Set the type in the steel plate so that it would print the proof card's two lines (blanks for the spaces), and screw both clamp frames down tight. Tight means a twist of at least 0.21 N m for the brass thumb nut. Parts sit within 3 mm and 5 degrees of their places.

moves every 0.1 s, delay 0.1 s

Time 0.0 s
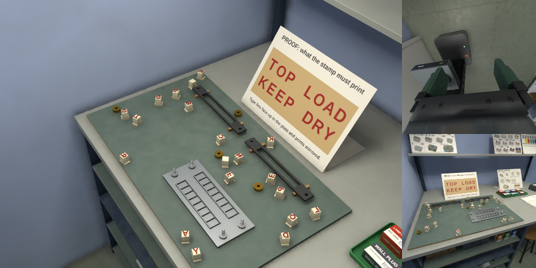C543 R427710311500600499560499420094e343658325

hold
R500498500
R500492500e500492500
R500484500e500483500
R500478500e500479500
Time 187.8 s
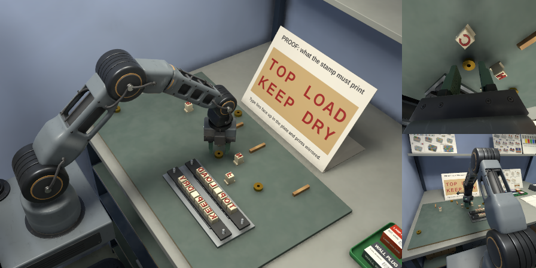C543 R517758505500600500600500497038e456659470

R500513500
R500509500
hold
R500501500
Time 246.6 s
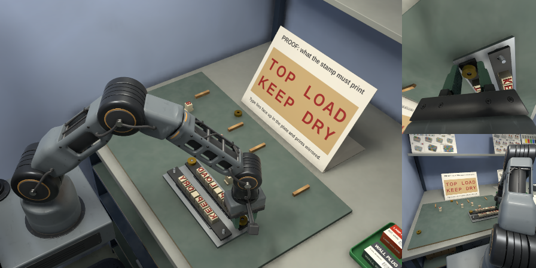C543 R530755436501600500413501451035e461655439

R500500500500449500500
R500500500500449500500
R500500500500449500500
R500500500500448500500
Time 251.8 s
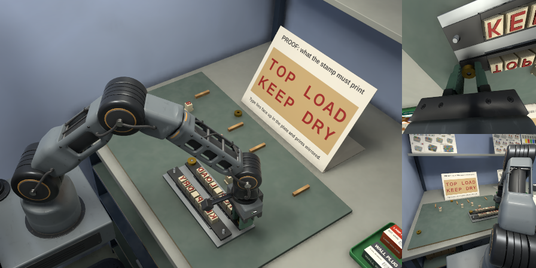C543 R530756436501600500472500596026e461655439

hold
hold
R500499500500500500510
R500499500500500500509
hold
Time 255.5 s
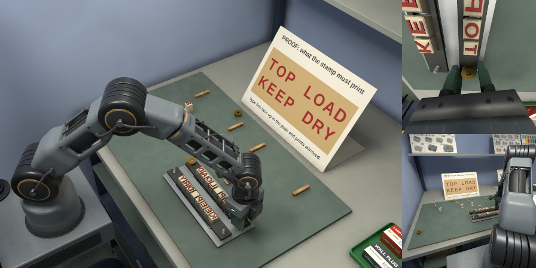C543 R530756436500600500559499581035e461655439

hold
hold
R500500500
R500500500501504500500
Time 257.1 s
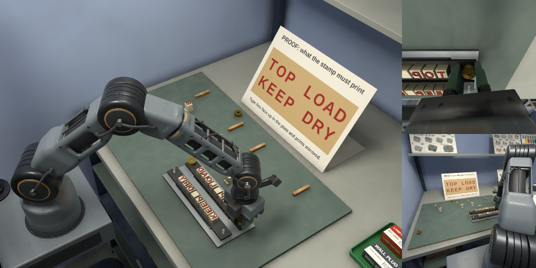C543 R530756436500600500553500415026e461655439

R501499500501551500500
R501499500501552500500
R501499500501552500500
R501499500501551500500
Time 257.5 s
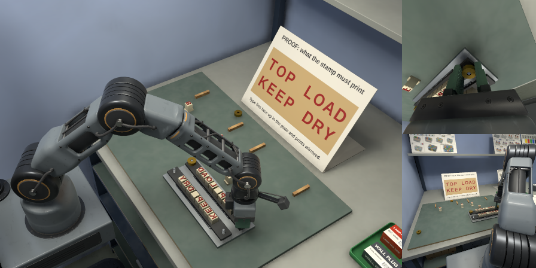C543 R530756436500600500477500403026e461655439

R501499500501551500500
R501499500501551500500
R501499500501551500500
R501499500501552500500
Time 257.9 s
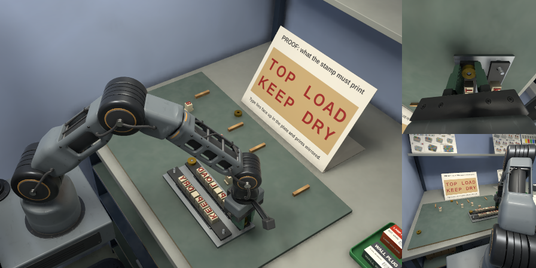C543 R530756436500600500415500447026e461655439

R501499500501551500500
R500499500501551500500
R500499500501551500500
R500499500501551501500
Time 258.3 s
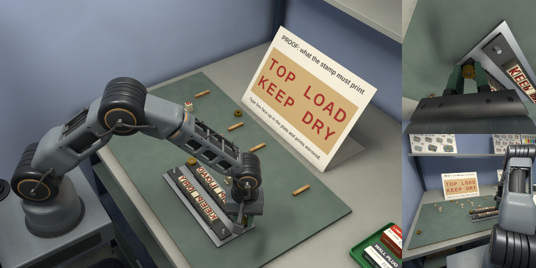C543 R530756436500600500403501523026e461655439

R500499500500552501500
R500499500500552501500
R500499500500551500500
R500499500500547500500
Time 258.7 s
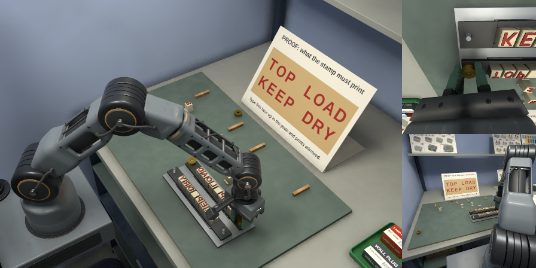C543 R530756436500600500448500585026e461655439

R500499500501529500500
R500499500501510500500
hold
hold
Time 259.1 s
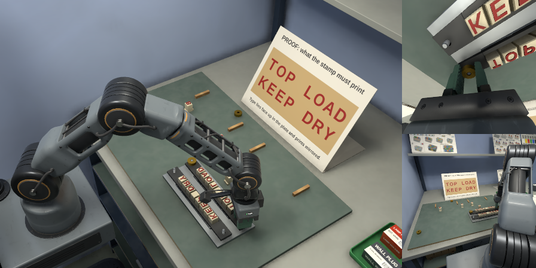C543 R530756436501600500481500598026e461655439

R500499500500500500510
R500499500500500500509
hold
hold
hold
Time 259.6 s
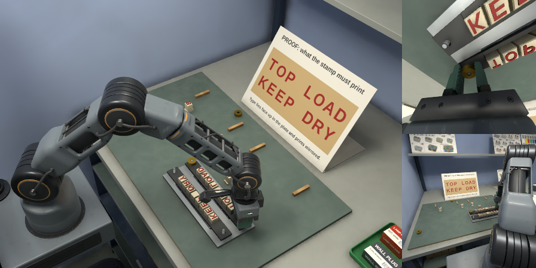C543 R531756436501600500481500598034e461655439

hold
R500500500500496500500
R500500500500478500500
R500500500500459500500
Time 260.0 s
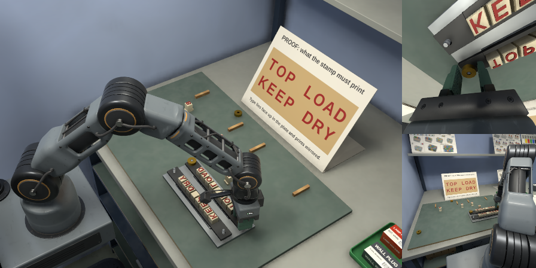C543 R531756436501600500467500594035e461655439

R500501500500451500500
R500501500500449500500
R500500500500449500500
R500500500500449500500
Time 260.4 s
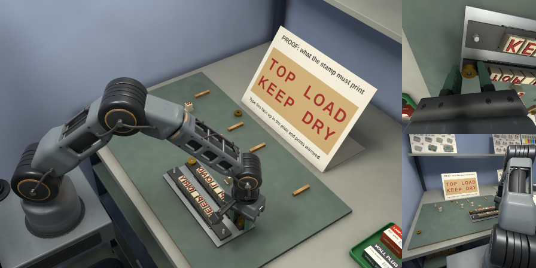C543 R531756436500600500411500545035e461655439

R500500500500449499500
R500500500500448499500
R500500500500448500500
R500500500499449500500
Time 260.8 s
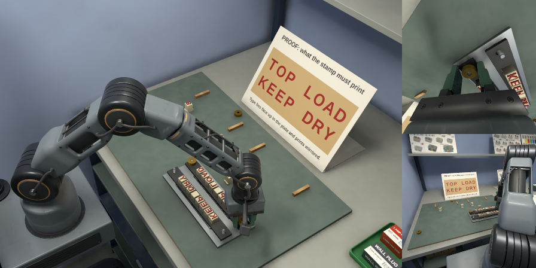C543 R530756436500600500405500468035e461655439

R500500500500449499500
R500500500500449499500
R500500499500449500500
R500500500500449500500
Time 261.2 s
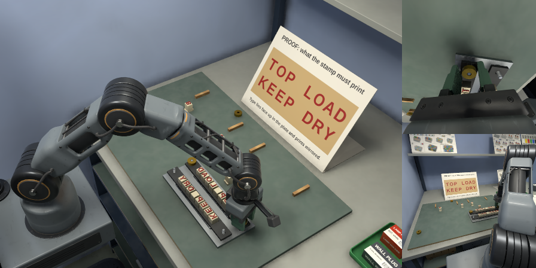C543 R531756436500600500455500411035e461655439

R500500500500449499500
R500500500499449499500
R500500500499449500500
R500500500500449500500
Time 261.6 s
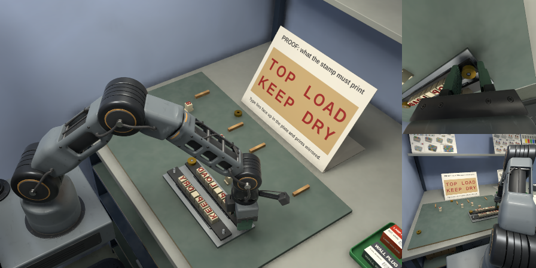C543 R531756436500600500531500405035e461655439

R500500500500449500500
R500499500500452499480
R500500501500470500500
R500500500500490500500
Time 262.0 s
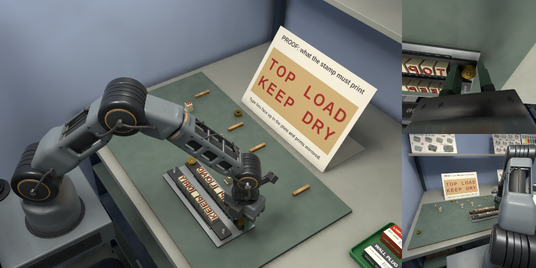C543 R531756436500600500582500443030e461655439

hold
hold
hold
R500500500500504500500
R500500500500521500500
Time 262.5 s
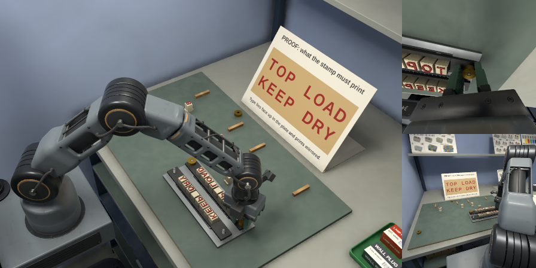C543 R530756436500600500583500444026e461655439

R500500500500538500500
R500500500500546500500
R500500500500548500500
R500499500500548501500
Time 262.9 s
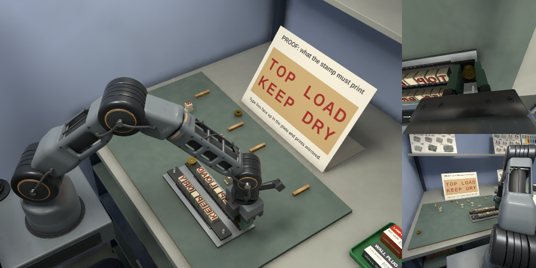C543 R530756436501600500539500408026e461655439

R500499500500547501500
R500499500500548501500
R500499500501548500500
R500499500501548500500
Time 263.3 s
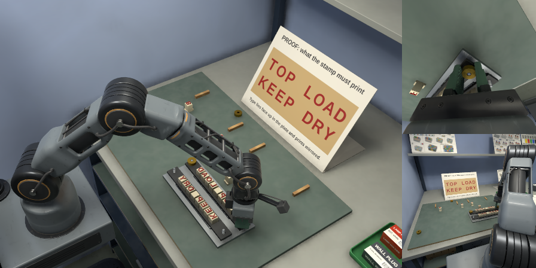C543 R530756436500600500467500406026e461655439

R500499500501548500500
R500499500501547500500
R500499500501546500500
R500499500501539500500
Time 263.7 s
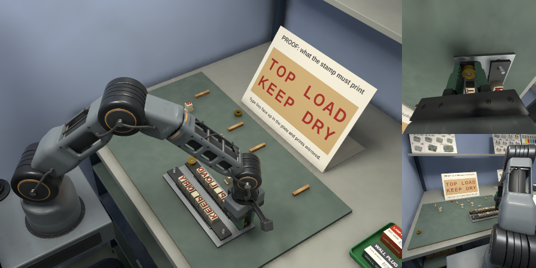C543 R530756436500600500413500451026e461655439

R500499500501531500500
R500499500501524500500
R500499500500519500500
R500499500500515500500
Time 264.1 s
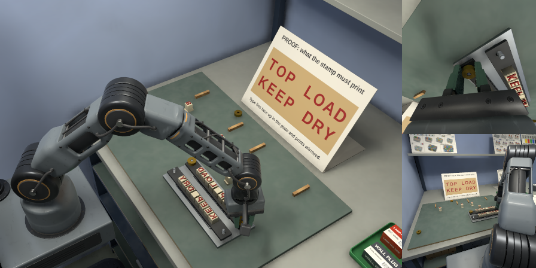C543 R530756436501600500400501493026e461655439

R500499500500513500500
R500499500500511500500
R500499500500509500500
R500499501500508500500
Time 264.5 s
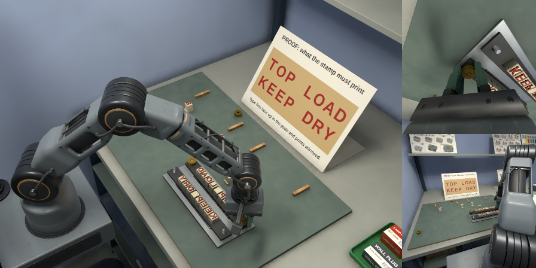C543 R530756436500600500400500510026e461655439

R500499500500508500500
R500499500501507500500
R500499500501506500500
R500499500500504500500
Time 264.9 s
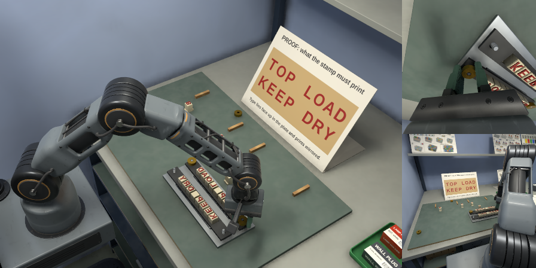C543 R530756436500600500402500519026e461655438

hold
hold
R500499500500501500510
hold
hold
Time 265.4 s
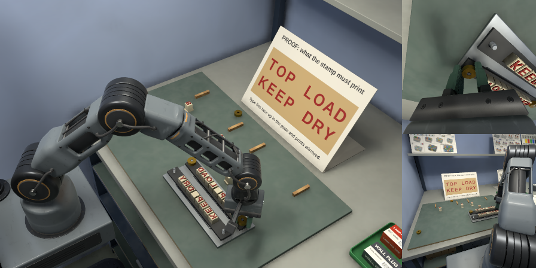C543 R530756436500600500402500521027e461655439

R500500500
hold
hold
R500498500
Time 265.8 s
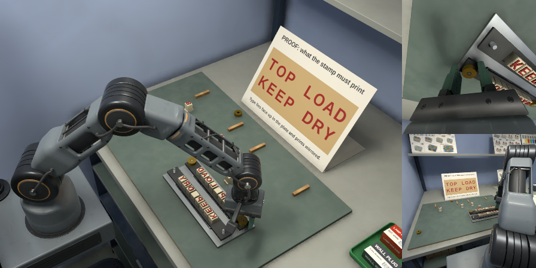C543 R530756436500600500402500522036e461655439

R500494500
R500488502500498500500
R500484507500496500500
R500485519500489499500
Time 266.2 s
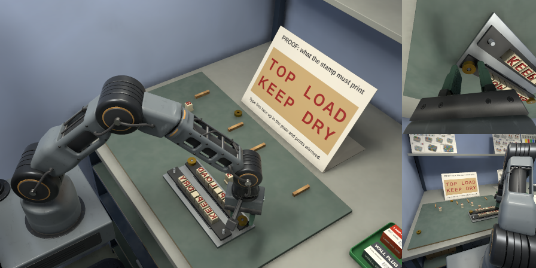C543 R530751438500600500402500519036e459653439

R501492536501478498500
R502498552502468497503
R502500562502462496500
R502500567501459495500
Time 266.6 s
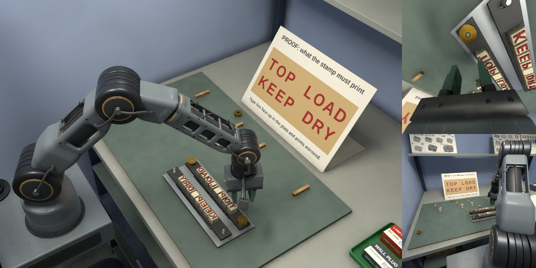C543 R531749459504600503404505474036e458653448

R502499568501458495500
R502500567501458494500
R503500567500459494500
R503499568500459493500
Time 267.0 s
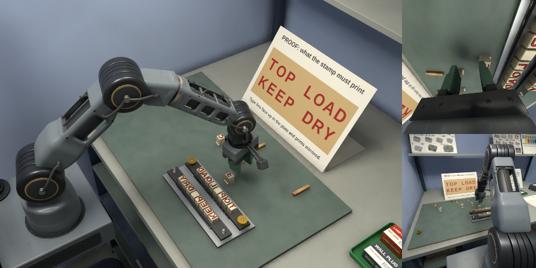C543 R533749489509599507439511421039e459656460

R502500569499458493500
R502500568499459492500
R503500569498459492500
R503500568498459491500
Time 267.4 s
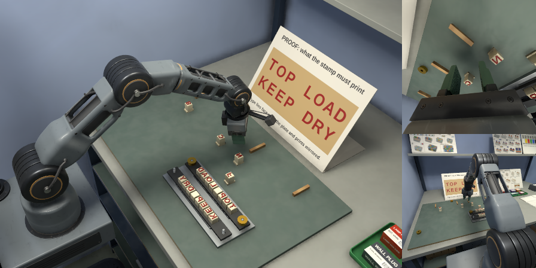C543 R534749520514598512500512401039e460665474

R503502568497459491500
R502503564497461491500
R503506557497466492500
R503507542498475493500
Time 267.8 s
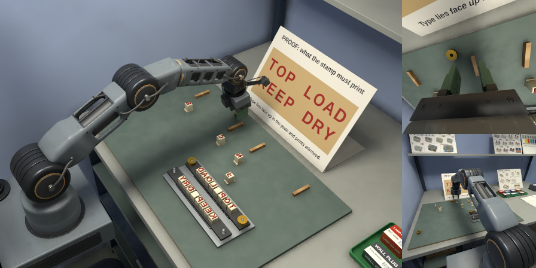C543 R535750548518597516556503417039e461683487

R502506524499485496500
R501502510500494498500
hold
hold
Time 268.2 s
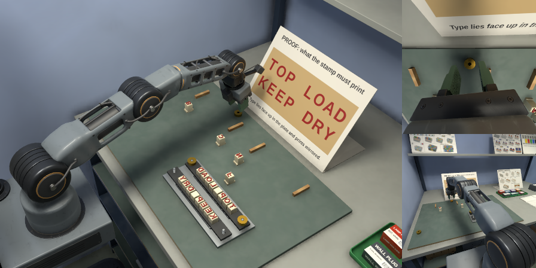C543 R535752554519597517567500426039e462692491

R501500499500500500500
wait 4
R500500500
hold
R500501500
hold
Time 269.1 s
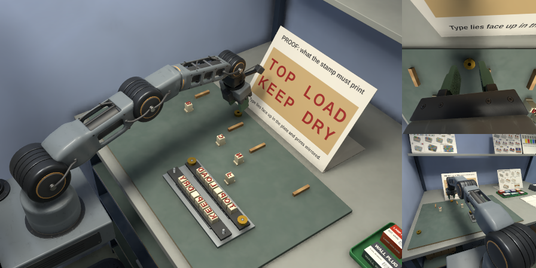C543 R535752554519597517567500426039e462692491

R500500500
hold
R500501500
R500503500
R500508500
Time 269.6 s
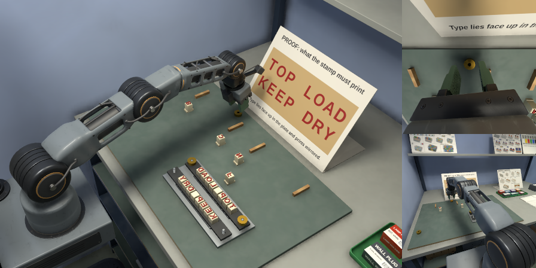C543 R535753554519597517567500426039e462693491

R500514500
R500517500
R500517500
R500513500
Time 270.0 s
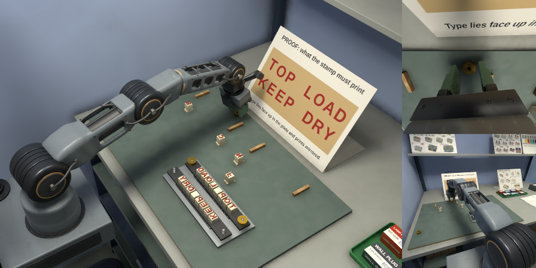C543 R535760554519597517567500426039e462696491

R500509500
hold
hold
R500500500500500500461
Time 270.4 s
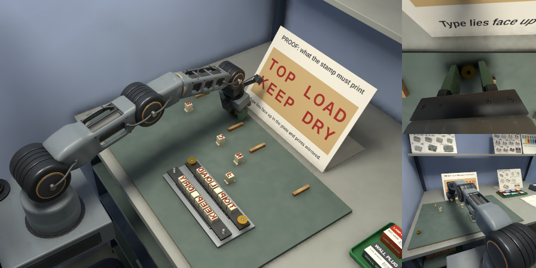C543 R535762554519597517567500426039e462697491

hold
hold
hold
hold
hold
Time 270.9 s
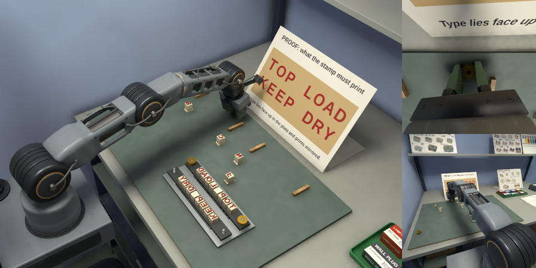C543 R535762554519597517567500426026e462697491

hold
hold
R500495499
R498488498500498500500
R493477491498492500500
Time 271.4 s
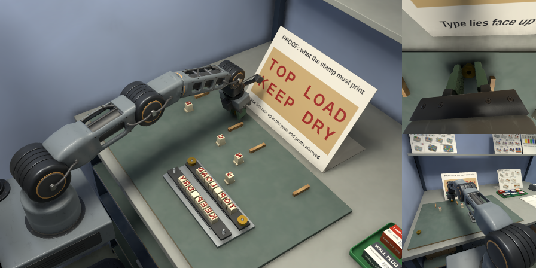C543 R535760554519597517568500427026e462694491

R488469483496483500500
R480474471493472500500
R473485462491462501500
R468494457491456502500
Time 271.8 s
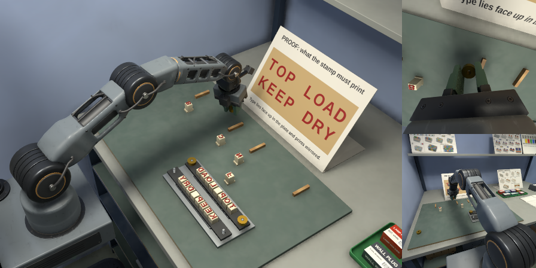C543 R527749542512598514591494460026e458672484

R467498455492454502500
R467500455493453503500
R467501454494453504500
R467501455496453504500
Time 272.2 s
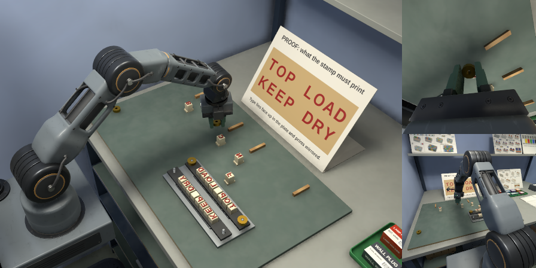C543 R512749523500600508595497530026e452657475

R467501455497453505500
R467501455498452506500
R468500454500452507500
R468500454502453508500
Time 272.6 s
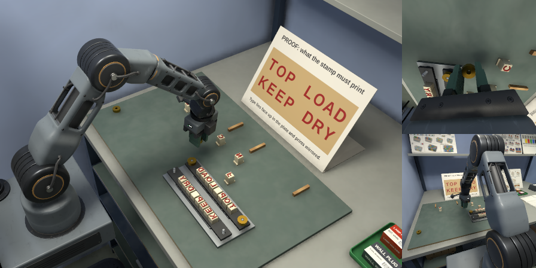C543 R497749503488599502551505586026e446647466

R468500456503454508500
R472500462504460507500
R477500468504467507500
R486500479502478505500
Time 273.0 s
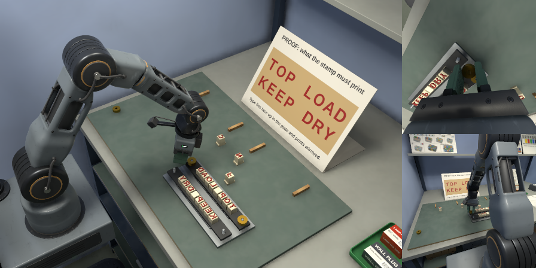C543 R485749486477597497492501600026e441642459

R493500490501489503500
R497500497
R499500499500499500500
hold
